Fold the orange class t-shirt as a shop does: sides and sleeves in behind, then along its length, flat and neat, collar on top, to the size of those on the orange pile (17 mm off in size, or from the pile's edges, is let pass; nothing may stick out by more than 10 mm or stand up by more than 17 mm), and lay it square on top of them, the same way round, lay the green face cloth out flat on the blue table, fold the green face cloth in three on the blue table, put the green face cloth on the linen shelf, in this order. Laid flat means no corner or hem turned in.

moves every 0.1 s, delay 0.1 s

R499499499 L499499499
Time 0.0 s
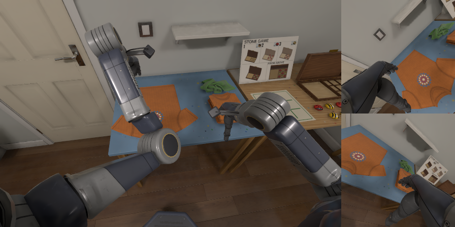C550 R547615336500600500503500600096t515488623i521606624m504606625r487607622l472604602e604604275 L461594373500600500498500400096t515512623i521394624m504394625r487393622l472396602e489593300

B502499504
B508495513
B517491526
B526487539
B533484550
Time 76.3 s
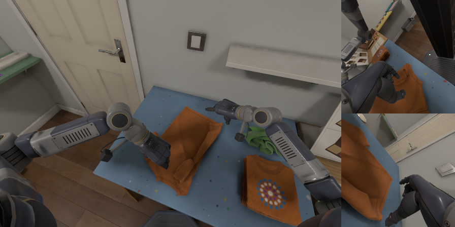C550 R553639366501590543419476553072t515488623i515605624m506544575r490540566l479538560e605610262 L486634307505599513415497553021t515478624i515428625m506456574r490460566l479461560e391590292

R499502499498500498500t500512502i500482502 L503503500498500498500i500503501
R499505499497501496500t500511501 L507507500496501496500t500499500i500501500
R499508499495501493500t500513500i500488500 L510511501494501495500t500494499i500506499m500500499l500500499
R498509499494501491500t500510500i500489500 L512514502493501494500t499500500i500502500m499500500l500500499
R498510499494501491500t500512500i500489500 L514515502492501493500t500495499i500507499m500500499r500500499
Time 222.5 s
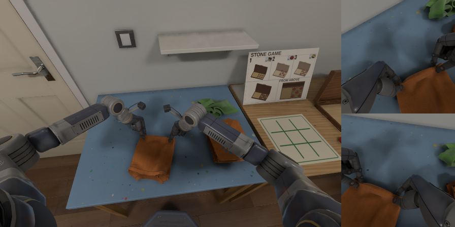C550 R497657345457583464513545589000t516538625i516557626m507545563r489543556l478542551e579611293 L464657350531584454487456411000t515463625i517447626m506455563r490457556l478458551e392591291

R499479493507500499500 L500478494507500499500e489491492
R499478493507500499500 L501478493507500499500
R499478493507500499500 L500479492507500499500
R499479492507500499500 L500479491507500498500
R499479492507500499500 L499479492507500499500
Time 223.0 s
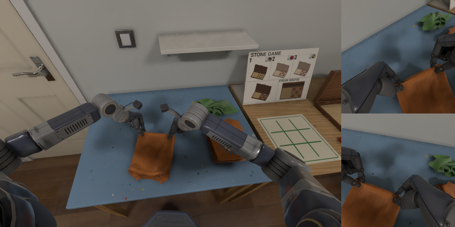C550 R496645342459588477514531594000t516539625i516557627m507545563r489543556l478542551e582610293 L464645347532588466486469406000t515463625i517447626m506455563r490457556l478458551e386587284

R499479493507500499500 L499479493507500499500
R500479493506500499500 L500479493507500499500e492494490
R500479494506500499500 L500479493506500499500e492492491
R499479494507499499500 L500479493506501499500
R499479494507499499500t501521492e501492507 L500478494507501499500
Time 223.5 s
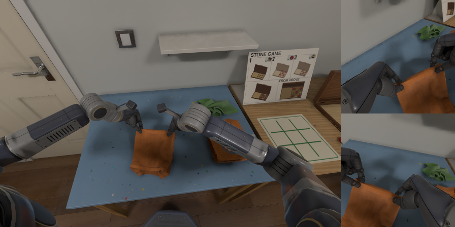C550 R496634340461591488514519597000t516539625i516557627m507545563r489543556l478542551e582608294 L463634344534591478486482403000t515463625i517446626m506455563r490457556l478458551e381584278

R499478494506500499500e501491508 L500478494507500499500
R500478493506500499500e499492507 L500478494506500499500
R500479494506500499500e499493507 L500479494506500499500
R500479495506500499500e498492508 L500479495506500499500
R500478496506500499500e498492508 L500479496506500499500
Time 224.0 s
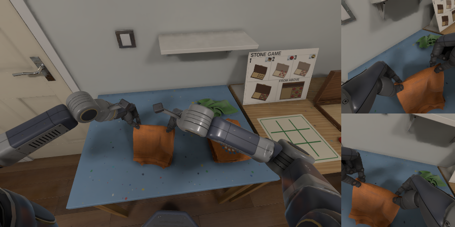C550 R495622337463593499514506599000t516539625i516557627m507545563r489543556l478542551e582603299 L463622342535593489486494401000t515463625i517446626m506455563r490457556l478458551e378582273

R500478498506500499500e498491509 L501478497506500499500
R500479499506500499500e498490509 L501478498505500499500
R500479500505500500500 L501479500505500499500
R501479501505500500500 L501479501505500499500
R501478502505500499500 L502478501505500499500
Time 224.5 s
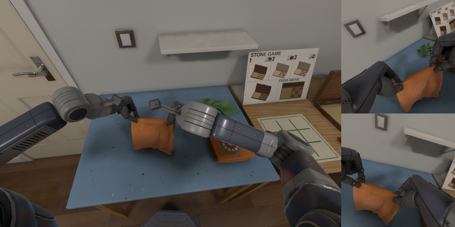C550 R495611338464593509514496599000t516540625i516558627m507545563r489543556l478542551e581598303 L463611342537593499486505401000t515463625i517446626m506455563r490457556l478458551e377579271

R501478502505500499500 L502478502505501499500
R501479503505500499500 L501479503505501499500e499491502
R501480503504500499500e499485509 L501479504504500499500
R501479504504500500500 L502479504504500499500
R502479505504500500500 L502479504504500499500
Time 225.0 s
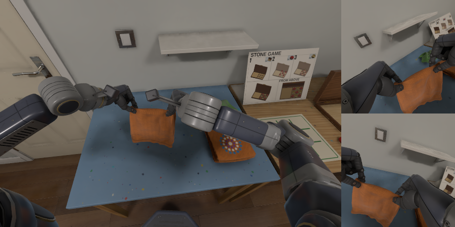C550 R495599340465592517514487598000t516540625i516558627m507545563r489543556l478542551e579591308 L464599344538592507485514402000t515463625i517446626m506455563r490457556l478458551e376575272

R502479506503500500500 L502480505503500499500
R502480506503499500500 L502480506503500500500
R502482506503500500500 L502481506503500500500
R502483506503500499500 L502483506503500500500
R501486504 L502486505e501491506
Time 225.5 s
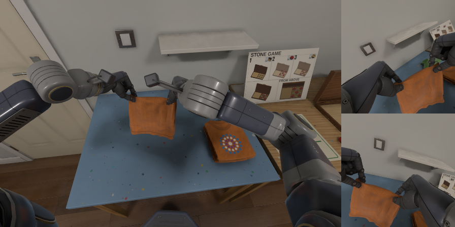C550 R496588344466591523514481597000t516540625i516558627m507545563r489543556l478542551e578586311 L464588348539591512485519403000t515463625i517446626m506455563r490457556l478459551e377571276

R501490503501500500500 L502490503501500499500e501492504
R501495501 L501494501e501497502
hold
R501499499 L501499499
hold
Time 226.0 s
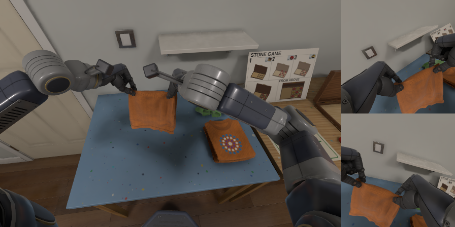C550 R496585346466591524514480597000t516540625i516558627m507545563r489543556l478542551e577584311 L465585350540591513485521403000t515463625i517446626m506455563r490457556l478458551e377569277

hold
hold
hold
hold
hold
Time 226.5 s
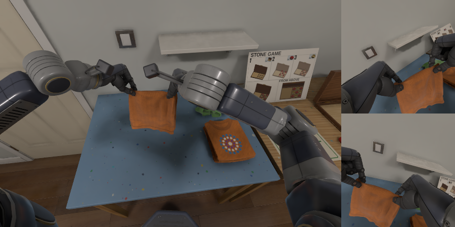C550 R496585346466591524514480597000t516540625i516558627m507545563r489543556l478542551e577584311 L465585350540591513485521403000t515463625i517446626m506455563r490457556l478458551e377569277

hold
hold
B498495501
B494484503
B490471506
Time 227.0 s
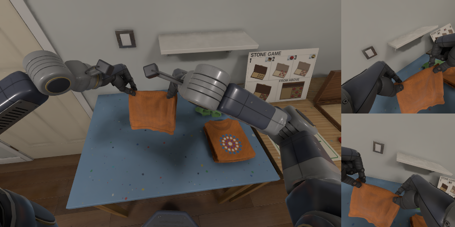C550 R497585346467591523514480597000t516540625i516558627m507545563r489543556l478542551e580584310 L465585350540591513485521403000t515463625i517446626m506455563r490457556l478458551e379569275

L507497496501500501500 B486459508
B483450510
B481445511
L500500499 B480443511
B481444511
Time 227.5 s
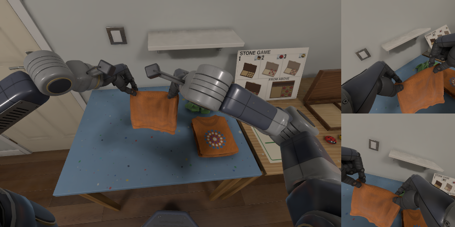C550 R497585346466591524514480597000t516540625i516558627m507545563r489543556l478542551e580584310 L465585350539591514485521403000t515463625i517446626m506455563r490457556l478459551e380569275

B483449511
B485456509
B488466507
B492478504
B497491502
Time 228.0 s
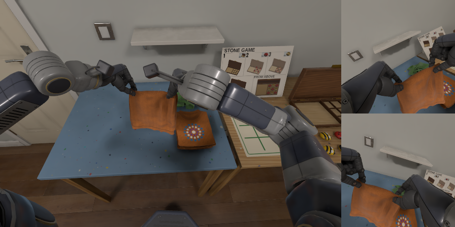C550 R496585346466591524514480597000t516540625i516558627m507545563r489543556l478542551e576584312 L464585350539591514485521403000t515463625i517446626m506455563r490457556l478458551e376569277

hold
hold
hold
hold
hold
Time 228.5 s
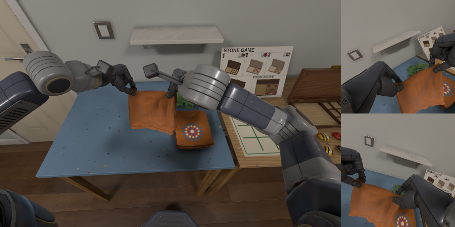C550 R496585346466591523514480597000t517540625i516558627m507545563r489543556l478542551e578584311 L465585350540591514486521403000t515462625i517446626m506455563r490457556l478458551e378569276

hold
hold
hold
hold
hold
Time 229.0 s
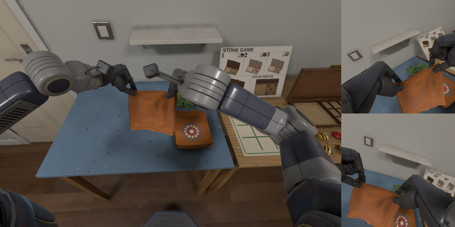C550 R496585346466591524514480597000t517540625i516558627m507545563r489543556l478542551e578584311 L465585350540591514485521403000t515462625i517446626m506455563r490457556l478458551e377569277

hold
R502499499 L502499499
R506499502 L506499501500499500500
R511499505500499500500 L510499504
R517499509500498501500 L515499507500498500500
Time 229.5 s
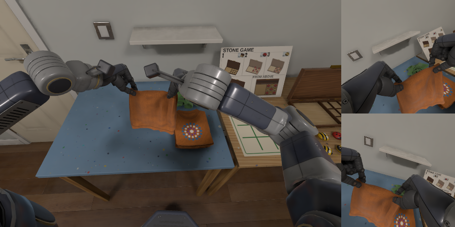C550 R498585347466591524513480597000t517540625i516558627m507545563r489543556l478542551e580585310 L466585351540591514486521403000t515462625i517446626m506455563r490457556l478458551e378568279

R521499512501497501500 L520499509500497500500
R522499513501497500500 L521499509500497500500
R521499513500497500500 L520499510501497500500
R519499513500497500500e516503488 L519499511501497500500e514492523
R518499514501497500500e515502489 L518499511500497500500
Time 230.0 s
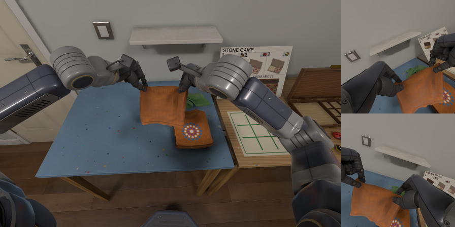C550 R508585354464591522508480598000t517540625i516558627m507545563r489543556l478542551e589588304 L476585357539591516491521403000t514462625i517446626m506455563r490457556l478458551e385565292

R518500515501498500500e513504490 L517500511500497500500
R518500515500498501500 L517500512500497500500
R518499515500498501500 L517499513501497500500
R517499515501498500500 L516499513501498500500
R516499515501497500500 L515499513500498500500
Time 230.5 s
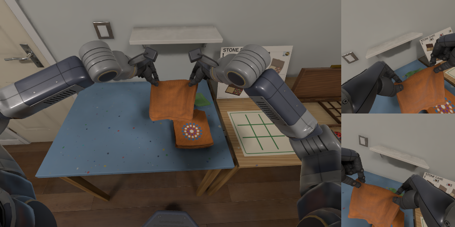C550 R518585363463591521504479598000t517540625i516558627m507545563r489543556l478542551e595590299 L485585364538591518496521402000t514462625i517446626m506455563r490457556l478458551e394563302

R516499516 L515499513500497500500
R515499517500498500500 L515499513e517494515
R514500517500498500500 L515500514501498500500
R514500517501498500500 L514500515501497500500
R513500517501498500500 L513500515
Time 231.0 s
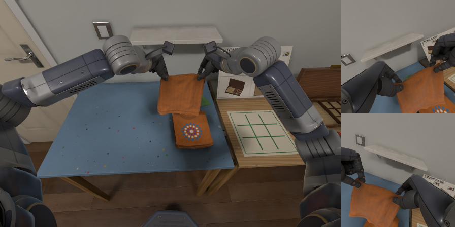C550 R526585373462591519500479598000t517540625i516558627m507545563r489543556l478542551e596590297 L493585373537591520501521402000t514462625i517446626m506455563r490457556l478458551e403561309

R513500518500498500500e502495501 L512500515500498500500
R512500519500498500500 L512501516500498500500
R512501519500498500500 L512501517501498500500
R511501519501498500500 L511501517501498499500
R510501519501498500500 L510501516500498499500e516498508
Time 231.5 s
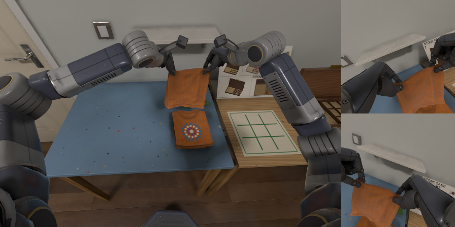C550 R533586384461591517496479598000t517540625i516558627m507545563r489543556l478542551e596588298 L500586382536591521504521402000t514462625i517446626m506455563r490457556l478459551e412561315

R509501517 L509500515500498500500
R507501513 L507500512
R504501509500499500500 L505501508501499500500
R502499504 L502500504
R500499500 L500499500
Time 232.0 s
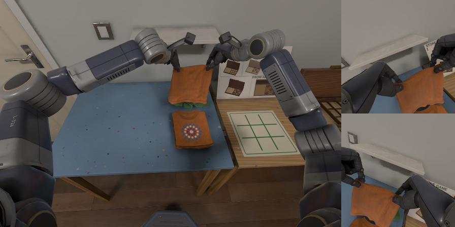C550 R537588392461591516493479598000t517540625i516558627m507545563r489543556l478542551e594587300 L504588389536591522507521402000t514462625i517446626m506455563r490457556l478458551e418561317

hold
hold
hold
hold
R499499499 L499499499
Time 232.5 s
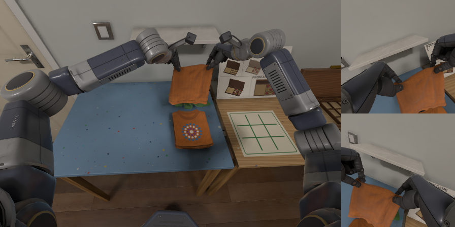C550 R537588392461591517493479598000t517540625i516558627m507545563r489543556l478542551e595587300 L504587390536591522507521403000t514462625i517446626m506455563r490457556l478458551e418561317

hold
hold
R499499498
hold
hold
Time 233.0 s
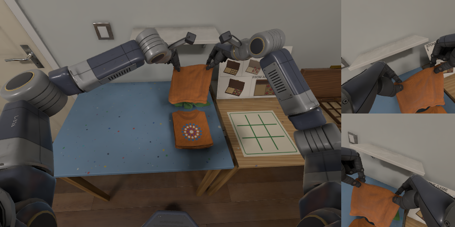C550 R536588392461591517493479598000t517540625i516558627m507545563r489543556l478542551e594587300 L504587390536591522507521403000t514462625i517446626m506455563r490457556l478459551e417561317

hold
L499500499
hold
hold
hold
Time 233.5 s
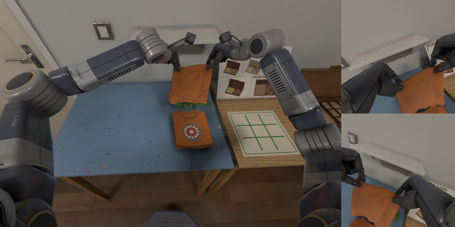C550 R537588392461591517493479598000t517540625i516558627m507545563r489543556l478542551e594587300 L504588390536591522507521403000t514462625i517446626m506455563r490457556l478458551e417561317

hold
hold
hold
hold
hold
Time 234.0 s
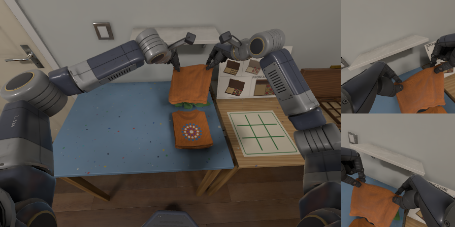C550 R537588392461591517493479598000t517540625i516558627m507545563r489543556l478542551e594587300 L504588390536591522507521403000t514462625i517446626m506455563r490457556l478458551e417561317

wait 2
R500499499 L501497498500500501500
R502499499500500501500 L502495498
R503499499500500502500 L504494499500500502500
R504500499500500503500 L505493499500500503500
R504500499500500503500 L505492499500500503500
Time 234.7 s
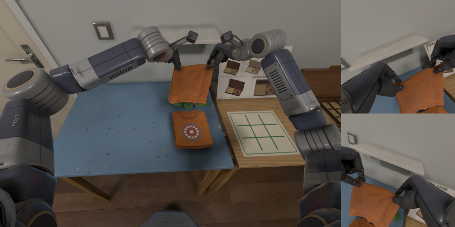C550 R537588392459590516494479598000t517540625i516558627m507545563r489543556l478542551e595588299 L506586390534592522506521402000t514462625i517446626m506455563r490457556l478458551e420559318

R504499499500500503500 L504493499500500503500
R504499499500500503500 L504493499500500503500
R504500499500500503500 L505492499500500503500
R504500499500500503500 L505492499499500503500
R504499499500500503500 L505493499500500503500
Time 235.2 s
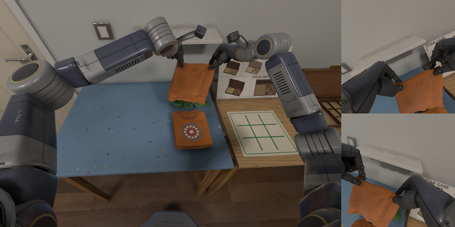C550 R540588392454587516495479598000t517540625i516558627m507545563r489543556l478542551e595590298 L508582390528594521505521402000t514462625i517446626m506455563r490457556l478458551e425555320

R504499499500500503500 L504493499500500503500
R503500498500500503500 L504494498500500503500
R502500498 L503494499500500502500
R501499499500500501500 L502496499
L500498499500500501500e504495500
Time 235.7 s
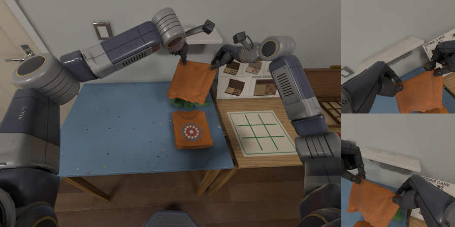C550 R542588392450585516496479598000t517540625i516558627m507545563r489543556l478542551e595591297 L510579390524595521504520402000t514462625i517446626m506455563r490457556l478458551e429553320

L499499499
hold
hold
hold
hold
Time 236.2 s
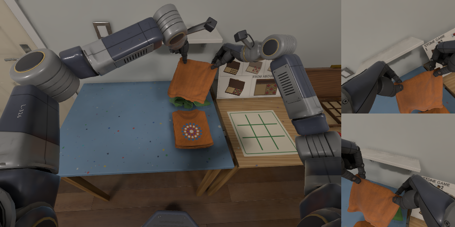C550 R542587392449585516496480598000t517540625i516558627m507545563r489543556l478542551e596591297 L511578390523595520504520402000t514462625i517446626m506455563r490457556l478458551e429551320

hold
hold
hold
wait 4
R499500500501500499500 L498503500500500498500
R499502502501500497500 L497508502501500497500
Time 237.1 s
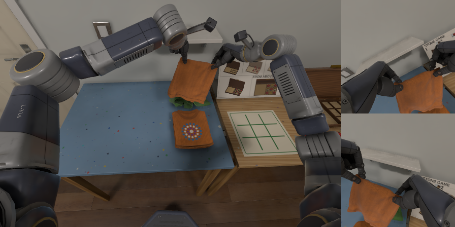C550 R542587392450585516496479598000t517540625i516558627m507545563r489543556l478542551e595591297 L511579390523595520504520402000t514462625i517446626m506455563r490457556l478459551e429551320

R498505503500500496500e500495503 L496513503501500496500
R497506503500500496500 L496517503500500495500
R498508503500500496500 L496518502501500495500
R498509502501500496500 L496518501501500496500
R498510500501500496500 L496518501501500496500
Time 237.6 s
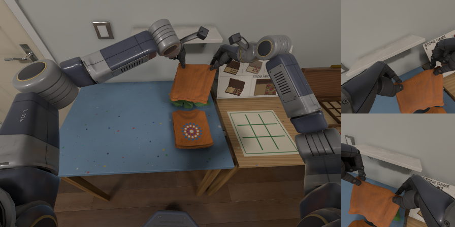C550 R541591395456588516495479598000t517540625i516558627m507545563r489543556l478542551e595590298 L509587392531593522505521402000t514462625i517446626m506455563r490457556l478458551e424559320

R497511499501500497500 L497519500502500497500e494513498
R497512500502500497500 L497519499502500497500e494510498
R498513499503500497500 L497518499502500497500e495513498
R498513498 L497517498502500498500
R498513496502500500500 L497517496503500499500
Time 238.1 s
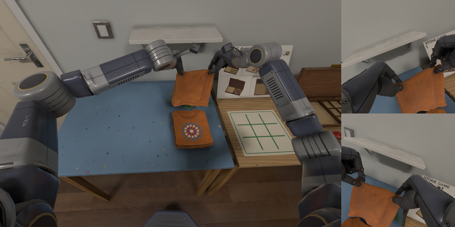C550 R541598395461590519493476597000t517540625i516558627m507545563r489543556l478542551e595593296 L508597393536590524507523403000t514462625i517446626m506455563r490457556l478458551e421566318

R498513492503500500500 L497515492503500500500
R498513488504500500500 L498513488503500501500
R498513484504500500500 L498513484504500501500
R499513482504500500500 L498513482504500500500e494510496
R499512482504500500500 L498512482504500500500e492510495
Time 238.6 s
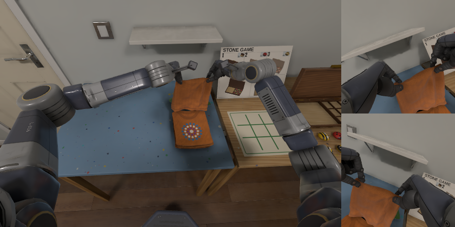C550 R540606390461589525493470595000t517540625i516558627m507545563r489543556l478542551e595603288 L507606387536589530507530405000t514462625i517446626m506455563r490457556l478458551e417573316

R498512483503500500500 L498511483504500500500e496511496
R498512484503500501500 L498512484503500500500
R499511484504499500500 L498512484503500500500
R499511483504499500500e499514481 L499511483504500500500
R499510483503500500500 L499510483504500500500
